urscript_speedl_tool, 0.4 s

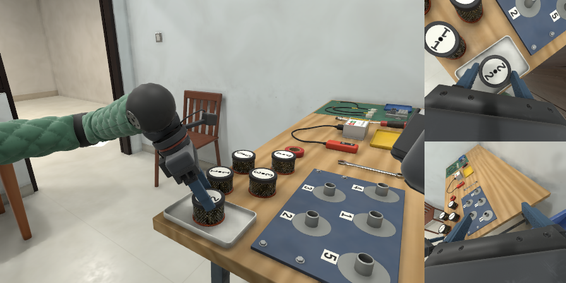R 188 95 118, 64 49 59, 58 19 -79, 110. L -17 287 473, 46 89 5, 11 -1 -99, 69. Camera 340, -1 34 94, 100 2 0

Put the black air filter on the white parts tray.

speedl(in_tool([0.000, 0.000, 0.000, 0.00, 0.00, 0.00]), a=5) # right
rq_move(0) # right
speedl(in_tool([0.000, 0.000, -0.002, 0.00, 0.00, 0.00]), a=5) # left
rq_move(35) # left
